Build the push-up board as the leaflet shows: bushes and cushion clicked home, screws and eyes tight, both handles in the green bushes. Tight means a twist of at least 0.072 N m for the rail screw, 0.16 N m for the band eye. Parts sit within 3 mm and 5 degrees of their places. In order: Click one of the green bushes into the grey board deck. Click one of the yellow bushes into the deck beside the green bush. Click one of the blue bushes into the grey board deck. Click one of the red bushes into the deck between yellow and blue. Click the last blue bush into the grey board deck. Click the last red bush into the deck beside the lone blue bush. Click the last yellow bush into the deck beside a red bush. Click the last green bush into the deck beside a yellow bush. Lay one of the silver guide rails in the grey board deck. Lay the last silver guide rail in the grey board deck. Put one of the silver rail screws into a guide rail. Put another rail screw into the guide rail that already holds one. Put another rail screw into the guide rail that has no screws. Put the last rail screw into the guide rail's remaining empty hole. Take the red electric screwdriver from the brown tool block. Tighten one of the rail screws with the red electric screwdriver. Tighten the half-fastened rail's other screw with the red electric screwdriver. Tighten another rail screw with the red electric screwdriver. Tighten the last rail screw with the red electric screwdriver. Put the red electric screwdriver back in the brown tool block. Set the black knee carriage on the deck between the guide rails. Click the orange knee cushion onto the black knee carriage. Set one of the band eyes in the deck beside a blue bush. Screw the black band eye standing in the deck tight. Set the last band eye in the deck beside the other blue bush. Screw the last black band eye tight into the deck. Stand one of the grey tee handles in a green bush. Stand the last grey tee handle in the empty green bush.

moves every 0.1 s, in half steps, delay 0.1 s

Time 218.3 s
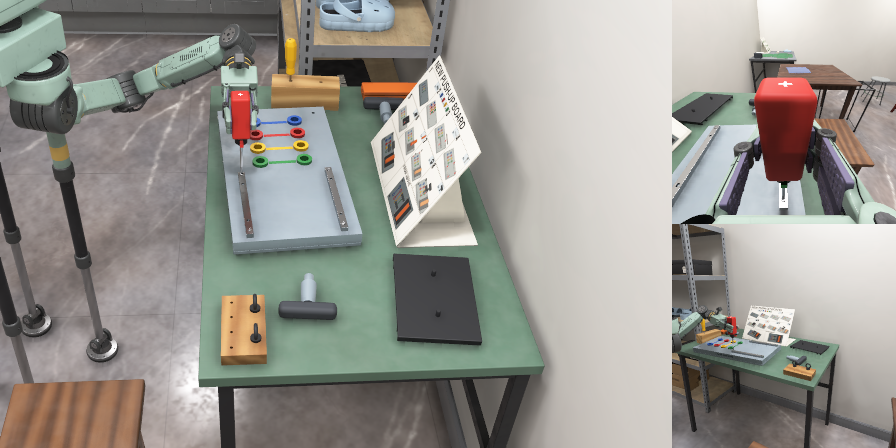C540 R463750629511531405401499489041e380778701

hold
R502510499
hold
hold
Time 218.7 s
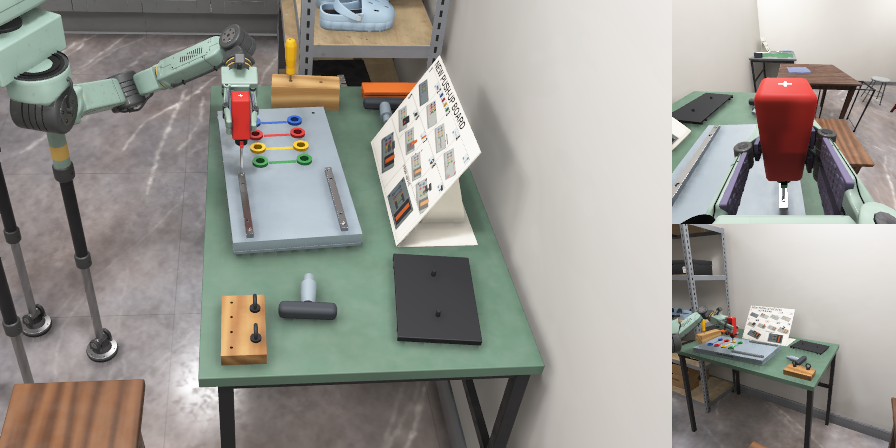C540 R463750629511531406401499488041e380778701

hold
R500510500
hold
hold
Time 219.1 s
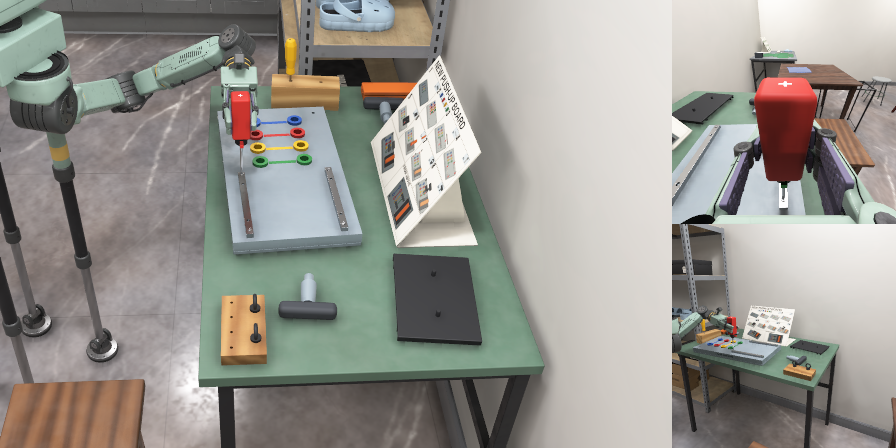C540 R463750629511531406401499488041e380778701

hold
hold
hold
hold
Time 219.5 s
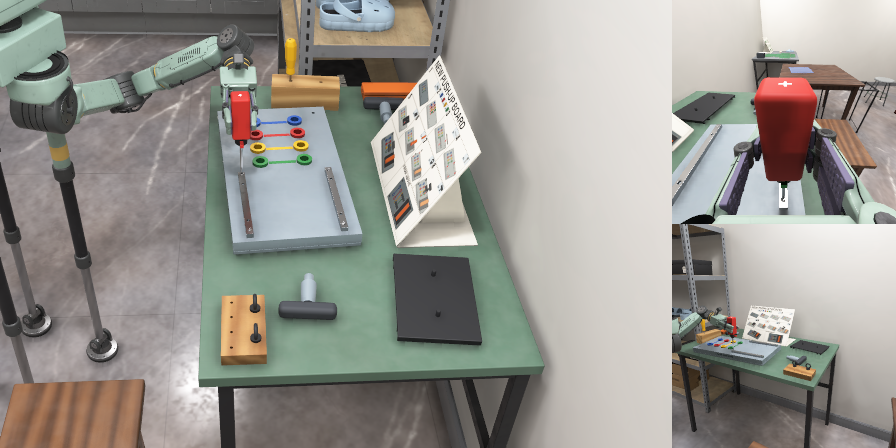C540 R463750629513531406401499486041e379778701

hold
hold
R502512499
hold
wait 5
